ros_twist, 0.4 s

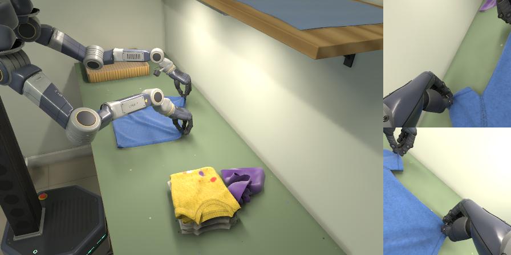R 655 -170 817, 10 2 -99, 98 16 10, 0, tips 15 37 125, 22 50 126, 3 49 125, -13 47 122, -28 49 110. L 736 104 833, 14 3 -99, -85 52 -11, 0, tips 14 -38 125, 21 -51 125, 3 -49 126, -13 -47 122, -28 -49 109. Base. Camera 370 -1225 1563, 24 79 -56, 96 -28 1

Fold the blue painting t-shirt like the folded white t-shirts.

right_twist: {linear: {x: -0.024, y: -0.001, z: 0.023}, angular: {x: 0.02, y: -0.17, z: 0.00}}
right_gripper: {position: 0.000}
right_thumb: {thumb_x: 0.000, thumb_y: 0.000, thumb_z: 0.000}
right_index: {index_x: 0.000, index_y: 0.000, index_z: 0.000}
right_middle: {middle_x: 0.000, middle_y: 0.000, middle_z: 0.000}
right_ring: {ring_x: 0.000, ring_y: 0.000, ring_z: 0.000}
right_little: {little_x: 0.000, little_y: 0.000, little_z: 0.000}
left_twist: {linear: {x: -0.049, y: 0.002, z: 0.066}, angular: {x: -0.13, y: -0.13, z: 0.16}}
left_gripper: {position: 0.000}
left_thumb: {thumb_x: 0.000, thumb_y: 0.000, thumb_z: 0.000}
left_index: {index_x: 0.000, index_y: 0.000, index_z: 0.000}
left_middle: {middle_x: 0.000, middle_y: 0.000, middle_z: 0.000}
left_ring: {ring_x: 0.000, ring_y: 0.000, ring_z: 0.000}
left_little: {little_x: 0.000, little_y: 0.000, little_z: 0.000}
cmd_vel: {linear: {x: 0.000, y: 0.000}, angular: {z: 0.000}}
